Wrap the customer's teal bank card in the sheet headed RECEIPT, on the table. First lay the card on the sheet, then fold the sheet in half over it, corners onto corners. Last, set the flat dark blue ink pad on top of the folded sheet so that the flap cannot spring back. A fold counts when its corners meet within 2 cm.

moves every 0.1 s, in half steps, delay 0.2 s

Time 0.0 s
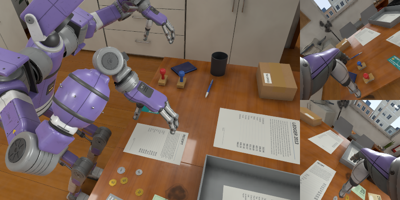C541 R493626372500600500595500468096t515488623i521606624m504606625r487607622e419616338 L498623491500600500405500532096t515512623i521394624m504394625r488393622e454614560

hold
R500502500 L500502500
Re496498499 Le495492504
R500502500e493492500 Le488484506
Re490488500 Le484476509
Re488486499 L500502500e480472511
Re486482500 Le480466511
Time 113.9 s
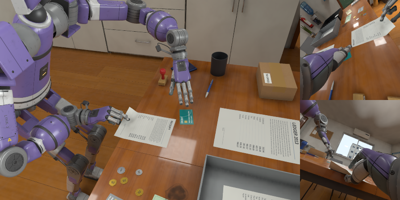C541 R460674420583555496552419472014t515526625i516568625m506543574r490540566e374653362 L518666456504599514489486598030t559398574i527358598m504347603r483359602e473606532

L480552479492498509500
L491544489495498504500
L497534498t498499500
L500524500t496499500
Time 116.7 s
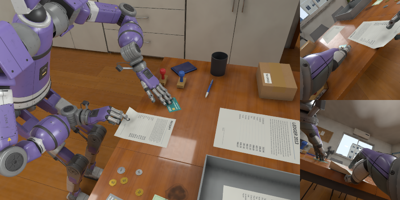C541 R460674420583555496552419472014t515526625i516568625m506543574r490540566e374652362 L481679458494600503417493555030t556396574i526357597m504346602r482355597e459618545

L453504480502464504500m501504504
L459504482502470501500
L466504486502474501500m500505505
L474504489502480504500
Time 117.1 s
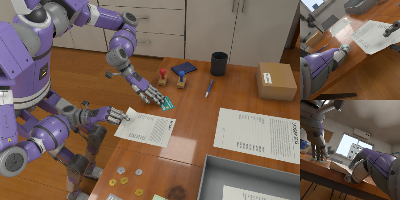C541 R460674420583555496552419472014t515526625i516568625m506543574r490540566e374653362 L472679454493600501405493531030t556396574i526357597m505346601r482355597e460627537

L483502493502486504500
Lm499505505
Lm499505506
L498504499m499505506
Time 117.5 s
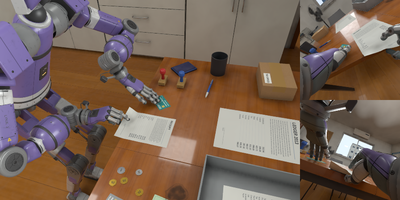C541 R460674420583555496552419472014t515526625i516568625m506543574r490540566e374653362 L468679453493600501402493521029t556396574i526357597m505347602r482355597e460631533

hold
L498496499m499504504
L500480500
L503472514502512504500
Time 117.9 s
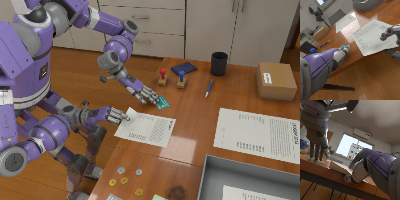C541 R460674420583555496552419472014t515526625i516568625m506543574r490540566e374653362 L468678453493600501402493521029t556396574i526357597m504348604r482355597e460632532

L508476537502532504500m500498498
L513482555502546504500m500496496
L519486564502552504500e467410597
L522490564502554504500e460408589
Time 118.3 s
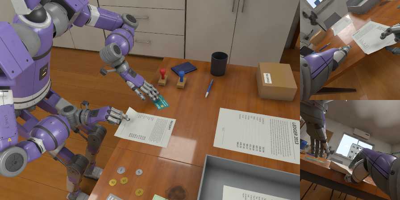C541 R460674420583555496552419472014t515526625i516568625m506543574r490540566e374653362 L470673460491600504409490540029t556396574i527357597m504349604r482355597e459622543

L525494566502556504500
L527500560502554504500
L526502550502548504500
L521512534502534501500
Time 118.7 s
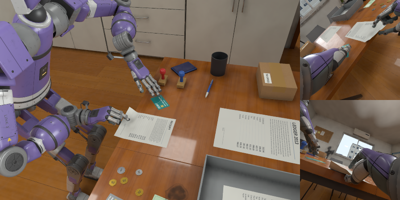C541 R460674420583555496552419472014t515526625i516568625m506543574r490540566e374653362 L475672473492599510433487573030t556396574i526357597m504347602r482355597e450605559

L511522515500516500500
L502528504
L498524499
L497514498
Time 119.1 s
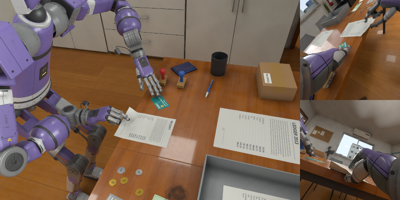C541 R460674420583555496552419472014t515526625i516568625m506543574r490540566e374653362 L478676478492599512445486582030t556396574i526357597m504347602r482355597e448603561

L492506494
L485504490m501502502
L480504484
L474502477
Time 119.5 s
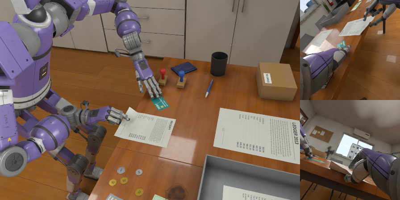C541 R460674420583555496552419472014t515526625i516568625m506543574r490540566e374653362 L476677476493599511445487582031t556396574i526357597m503345600r482355597e448604561

L468502476m502503504
L468502476
L470502477
L473502479m502504504
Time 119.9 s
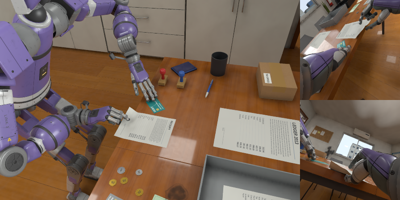C541 R460674420583555496552419472014t515526625i516568625m506543574r490540566e374653362 L470677472493599511445487582031t556396574i526357597m504345600r482355597e450607559

L478502482m502504505
L485502490
L492504494
Lm502503504
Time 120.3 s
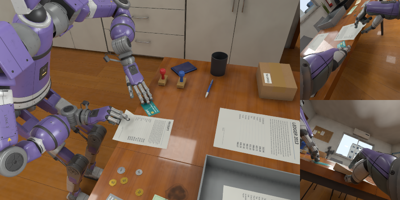C541 R460674420583555496552419472014t515526625i516568625m506543574r490540566e374653362 L466677468493599511445487582030t556396574i526357597m504346601r482355597e451610557

Lm502503503
Lm501503503
Lm501504504
L501504506m500504504
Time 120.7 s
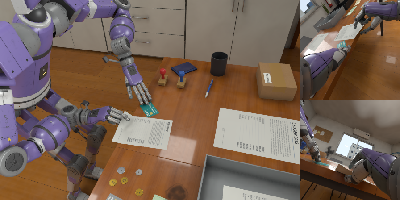C541 R460674420583555496552419472014t515526625i516568625m506543574r490540566e374653362 L466677468494599511445488582030t556396574i526357597m505346602r482355597e451610557

L504504512m500503503
L505504525m500502502
L507504536505502503500m499502501
L505502545507502505500m499502501
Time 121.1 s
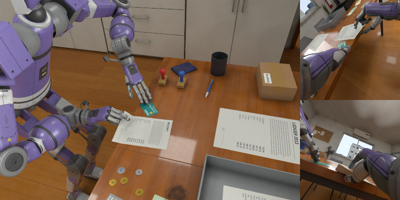C541 R460674420583555496552419472014t515526625i516568625m506543574r490540566e374653362 L466677470494599510445488583029t556396574i526357597m506348604r482355597e449609558

L503500548508502506500m498502500
L499500548508502506500m498501499
L496500541510502507500m498500498
L493498532m498502500
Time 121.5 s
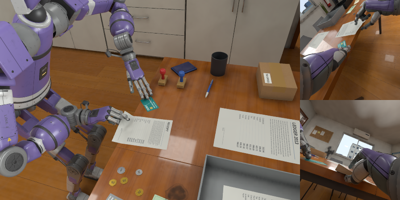C541 R460674420583555496552419472014t515526625i516568625m506543574r490540566e374653362 L467676479492599513447485584030t556396574i526357597m505347602r482355597e444602564

L494496523507500505500m499499498
L495492514m499499498
L499482504503500502500m500502503
L504474498m500501502
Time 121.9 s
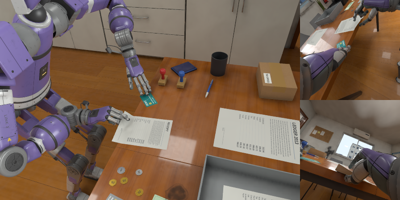C541 R460674420583555496552419472014t515526625i516568625m506543574r490540566e374653362 L465675484490598517448480583030t556396574i526357597m504345598r482355597e442599566

L510470490498502499500m501500502
L523474474493506495500m501500502
L536482455486508493500
L543490445482508490500
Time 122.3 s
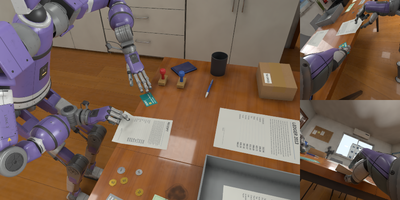C541 R460674420583555496552419472014t515526625i516568625m506543574r490540566e374653362 L468670482491598516450482585030t556396574i526357597m504346600r482355597e443598565

L539498447482510490500e528518480
L526500462487508491500e519510486
L511500484
hold
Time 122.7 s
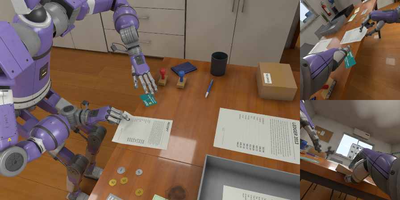C541 R460674420583555496552419472014t515526625i516568625m506543574r490540566e374653362 L476668471498600505455495589030t556396574i526357597m504347602r482355597e448602561

hold
L500500500
Lt510507504i500505506m500502502r500502502
Lt522531520i499513514m501511510r501525518
Lt515561537i498527522m501525517r504570520
Lt482584545i498527519m502536518r507596485
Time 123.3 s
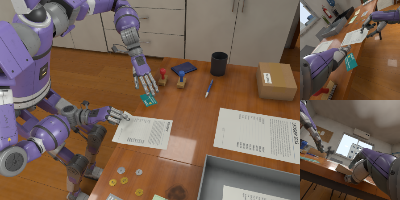C541 R460674420583555496552419472014t515526625i516568625m506543574r490540566e374652362 L476669470499600504455496589031t561400576i526359600m504348604r483357599e448602561

Lt444586531m501533513r506575452
Lt445559513m501521506r504534451
Lt467525501i499507503m500510502
Lt489512497i500506503r500500493
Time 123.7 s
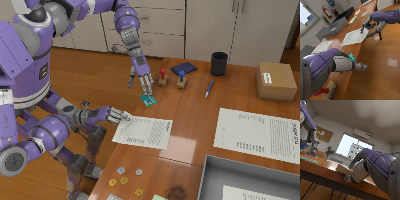C541 R460674420583555496552419472014t515526625i516568625m506543574r490540566e374652362 L476669470499600504455496589091t539493626i524387621m506387624r490458581e448602561

Lt494505498i500505502
Lr500500499
hold
L501500498496500499500
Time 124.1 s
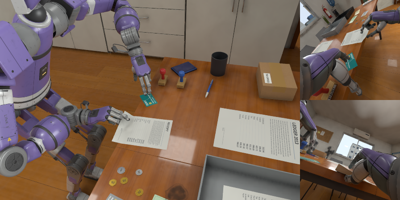C541 R460674420583555496552419472014t515526625i516568625m506543574r490540566e374652362 L476669470499600504455496589096t517511623i524394624m506393625r490460567e448602561

L508504496486502495500
L515508496478504490500
L511514498471504485500
L504518501469500486500
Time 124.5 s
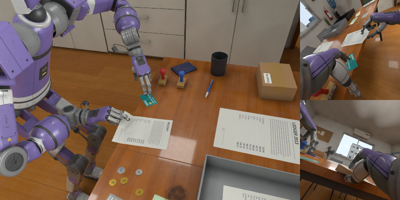C541 R460674420583555496552419472014t515526625i516568625m506543574r490540566e374652362 L477669469501600497456503590096t515512623i524394624m506393625r490460566e446601562

L501520503467500485500
L501518503470500484500
L498516499473500486500
L498514499480500491500
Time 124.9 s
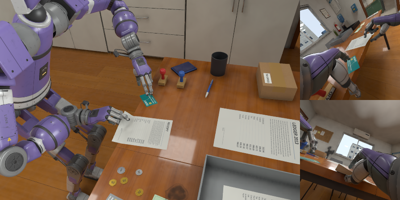C541 R460674420583555496552419472014t515526625i516568625m506543574r490540566e374652362 L479673469512596474458528586096t515512623i524394624m506393625r490460566e441602566

L496514495481502492500
L496514495484502491500
L499520497481500489500
L503526499475500487500e411600488
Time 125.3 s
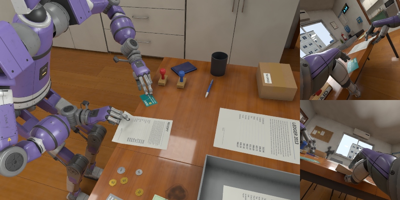C541 R460674420583555496552419472014t515526625i516568625m506543574r490540566e374652362 L478675467518590459461544581096t515512623i524394624m506393625r490460566e433610567

L502532504475498487500
L502538504479498488500
L503532499487498491500
L501528498t500498501i500503501m500503500
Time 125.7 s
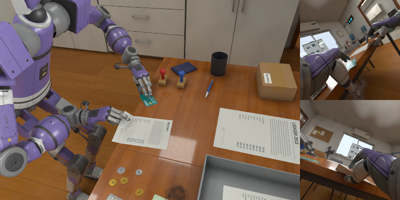C541 R460674420583555496552419472014t515526625i516568625m506543574r490540566e374653362 L479681467525579445466561572096t515512623i524394624m506393625r490460566e415630562

L498522499498500499500i500502501
L498518499t500495501i500504501m500501500
L497516498t500497501
L492514497496498502500t500494502i500504501m500502500r500502502
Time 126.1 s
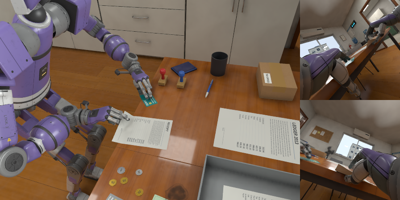C541 R460674420583555496552419472014t515526625i516568625m506543574r490540566e374653362 L479683466529576441468565569096t515510624i524396625m506396625r490458564e413634560

L487512498t500490502i500505501m500506500r500501499
L482512498493500503500t500489502i499505501r500499498
L485510497494500501500t500494501i500503501r500499498
L493504495t500499500i500503501m500501501r500500497
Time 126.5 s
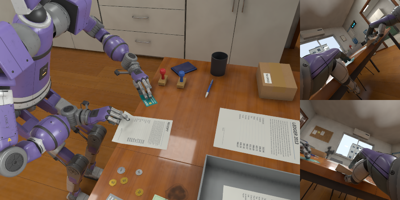C541 R460674420583555496552419472014t515526625i516568625m506543574r490540566e374653362 L478683466529576441468565568087t515501626i524400626m506399625r489458563e410635560

L495502497t500501500
L498502499500500500500
Lm500502500
L501502498
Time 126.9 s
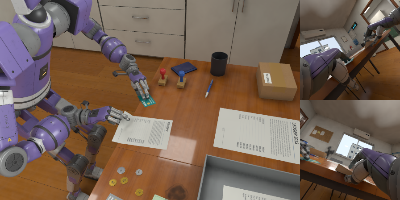C541 R460674420583555496552419472014t515526625i516568625m506543574r490540566e374653362 L476684466529574439468567567085t515499626i523399626m506399626r489458560e408636559

hold
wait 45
L500502500505500503500
L497502501508500503500
L494502501506500502500
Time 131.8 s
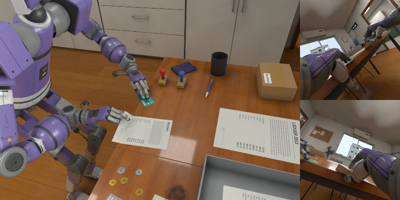C541 R460674420583555496552419472014t515526625i516568625m506543574r490540566e374653362 L476684466529574439468568566085t515499626i524400626m506399626r489458560e409636559

L492502502i500504501
L491502503
L493504503
hold
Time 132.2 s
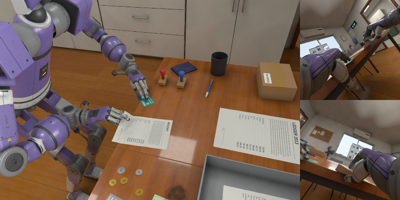C541 R460674420583555496552419472014t515526625i516568625m506543574r490540566e374653362 L475684466528575441467566568085t515499626i523399626m506398625r489458560e408634560

L497502501
hold
hold
hold
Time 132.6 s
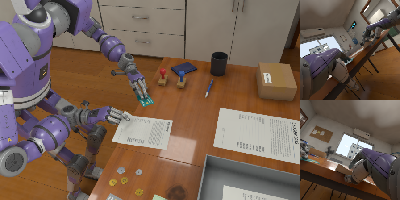C541 R460674420583555496552419472014t515526625i516568625m506543574r490540566e374653362 L474684467528575441467566568085t515499626i523399626m506398625r489458560e408634560

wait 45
L503494495
L505486493
L506486492r500500499
L505488493t500499500i500502500m500501500
L501490496t500497500i500502500m500502500r500500498
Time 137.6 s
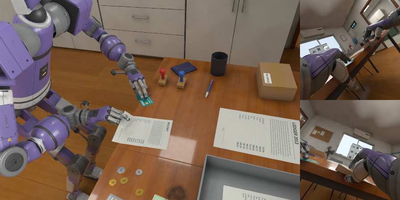C541 R460674420583555496552419472014t515526625i516568625m506543574r490540566e374653362 L475682466528576441467565568083t515499626i523403626m506400626r489458560e410633561

Lt500504498i500500499m500504500r501502507
L498496499498500499500t500499498i500505499m500509500
L498496499497500498500t500496499i500508499m500511500
L501496498496500499500t500491499i500510499m500511499r500500502
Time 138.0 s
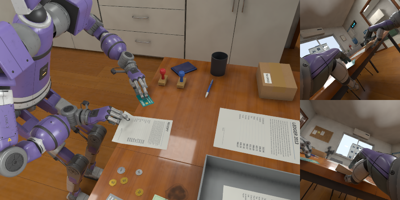C541 R460674420583555496552419472014t515526625i516568625m506543574r490540566e374653362 L475680465528576441467565568080t515499625i523405626m506403626r490460562e410632562

L501498498494500498500t500490500i500511500m500512500
L499498497495500497500t500491500i500505500m500505500
L498498499495500497500t500495500i500505500m500505500
L500496500i500505500m500505500
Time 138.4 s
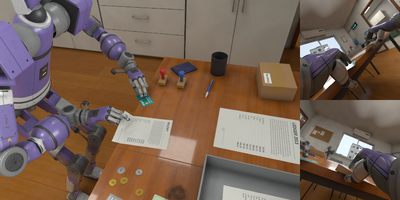C541 R460674420583555496552419472014t515526625i516568625m506543574r490540566e374653362 L475680465529573438468568566057t515489625i523417625m506418625r490460566e408634560

L500496500496500499500t500497500
L498496499494500498500t500497500i500505500m500505500
L498498499495500497500t500494500i500505500m500505500
L498498499495500497500t500496500i500505500m500505500
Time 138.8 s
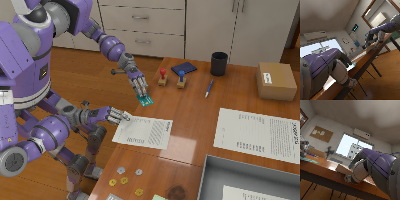C541 R460674420583555496552419472014t515526625i516568625m506543574r490540566e374653362 L475679464530571436469571564047t515485625i523423625m506423625r490460566e406636559

L500496500t500494500i500505500m500505500
L498496499497500498500i500505500m500505500
L498494499498500499500t500493500i500505500m500505500
L499494497i500505500m500505500
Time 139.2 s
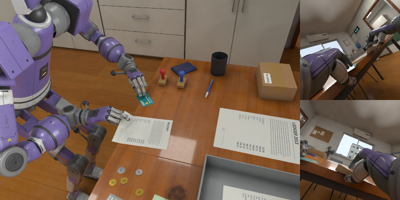C541 R460674420583555496552419472014t515526625i516568625m506543574r490540566e374653362 L475678464531568434471573562035t515479625i523429625m506430625r490460566e404637558

L502494497t500493500i500505500m500505500
L503496495i500505500m500505500
L503496495t500495500i500505500m500505500
Lt500495500i500505500m500505500
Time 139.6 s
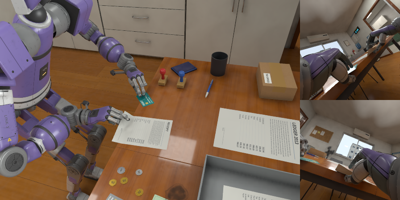C541 R460674420583555496552419472014t515526625i516568625m506543574r490540566e374653362 L475677464532568434471574561021t515472625i523435625m506436625r490460566e404637558

L501498498t500495500i500505500m500505500
Lt500495500i500505500m500505500
Lt500495500i500506500m500505500
Lt500494500i500506500m500505500
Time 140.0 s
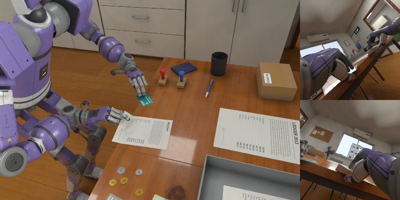C541 R460674420583555496552419472014t515526625i516568625m506543574r490540566e374653362 L475676463532568434471574561009t515466625i523441626m506442626r490460566e405637558

L500502500t500499499i500506499m500500499
Lt500494498i500502499m500503498
Lt501489496i499502498m500505497r500499498
Lt501485495i499504498m500506497r500500497
